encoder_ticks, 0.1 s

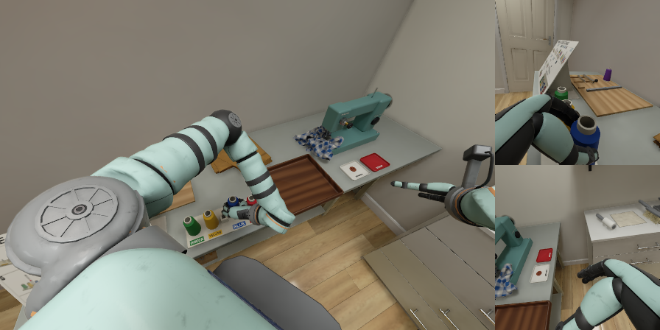R joints 74 71 -67 132 -158 94 -46, 470 -169 339, 45 59 -67, 49 -79 -36, 81, tips 13 -10 103, 18 89 104, 3 90 105. L joints 82 28 -120 109 -141 131 39, 296 254 131, 46 64 -61, 81 -58 1, 35, tips 12 -13 105, 18 -60 105, 3 -62 105. Torso joints 336. Base. Head 32 47. Camera 83 42 683, 55 36 -76, 53 -85 -2
2886,2861,1287,3553,252,3119,1528,81,13,-10,103,18,89,104,3,90,105,2977,2361,688,3288,444,3540,2496,35,12,-13,105,18,-60,105,3,-62,105,336,0,0,2048,2412,2582

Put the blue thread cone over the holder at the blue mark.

2885,2861,1287,3553,252,3119,1528,81,13,-10,103,18,89,104,3,90,105,2950,2343,679,3251,435,3524,2499,21,14,-34,99,17,-46,101,4,-54,103,336,0,0,2048,2412,2582
